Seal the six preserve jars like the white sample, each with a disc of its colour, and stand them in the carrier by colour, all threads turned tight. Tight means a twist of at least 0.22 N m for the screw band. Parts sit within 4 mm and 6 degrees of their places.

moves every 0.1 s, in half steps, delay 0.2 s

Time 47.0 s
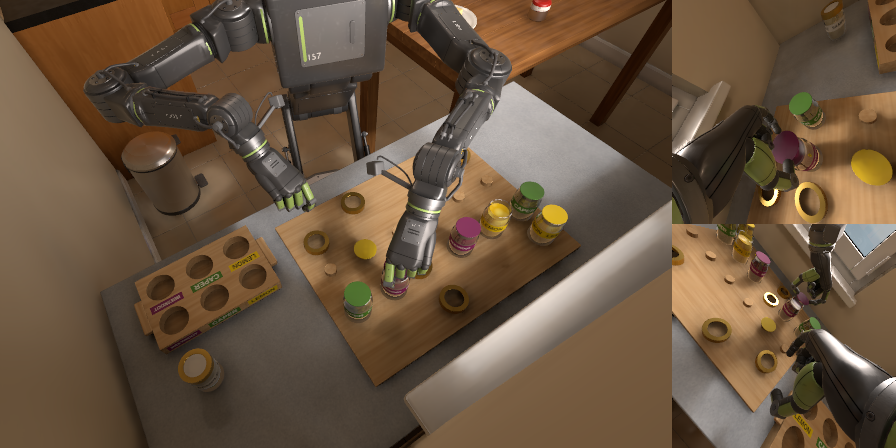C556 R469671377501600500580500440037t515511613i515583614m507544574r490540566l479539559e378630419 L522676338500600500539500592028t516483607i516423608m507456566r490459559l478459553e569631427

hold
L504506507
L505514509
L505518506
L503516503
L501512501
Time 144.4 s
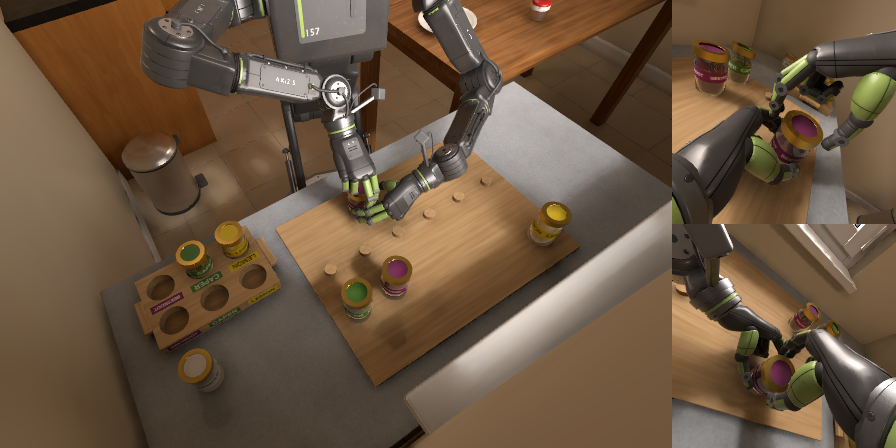C556 R505678391499600500562501421068t515505624i523589626m506588625r490540566l479539560e422594399 L507692392417550525530501595051t515485624i525419625m506419625r489457556l478458551e586668471

R501496499500422497500
R501496499500456497500
R501496499500480497500
R500498500500488500500
R499498501500488500500
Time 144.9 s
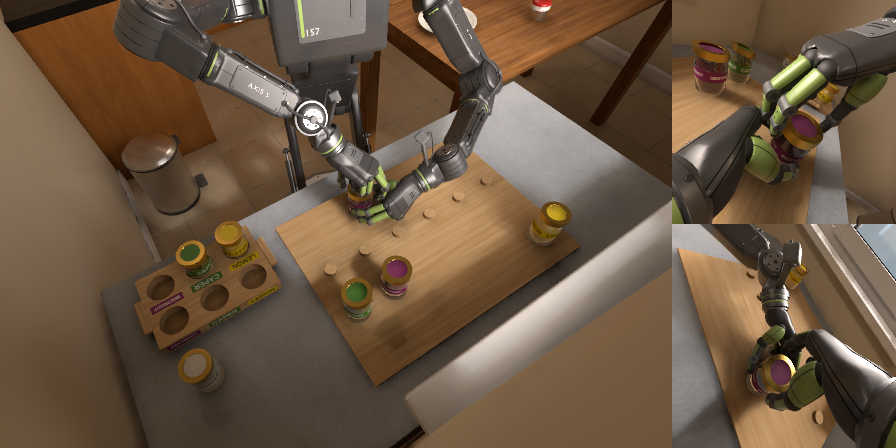C556 R505678391500600500595500469068t515505624i523589626m506588625r490540566l479539560e421583402 L507692392417550525530501595051t515485624i525419625m506419625r489457556l478458551e586668471

R497498503501486501500e537464510
R497500506501486501500e537468510
R501498501500488500500e525482506
R503500500499488499500e496512496
R501498501499486499500e461544485
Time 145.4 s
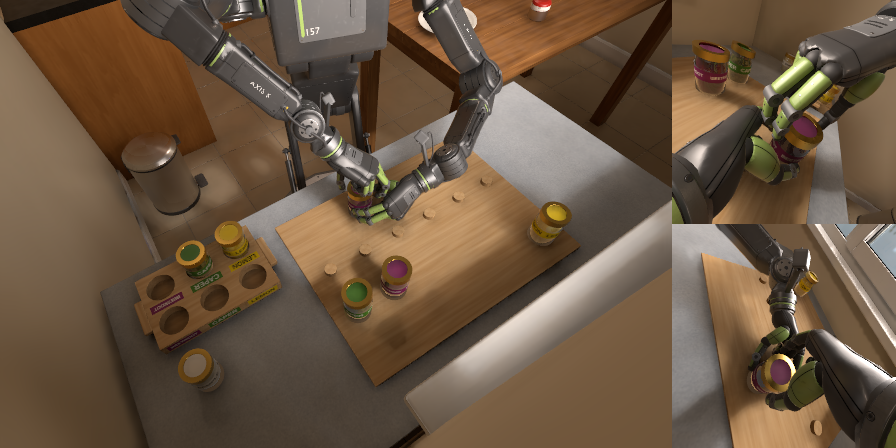C556 R505678391499600501598501481068t515505624i523589626m506588625r490540566l479539560e429575404 L507692392417550525530501595051t515485624i525419625m506419625r489457556l478458551e586668471

R496498501500486500500
R496498501500486500500
R499498501500486500500
R499498501500488500500
R499498501500488500500e478542494
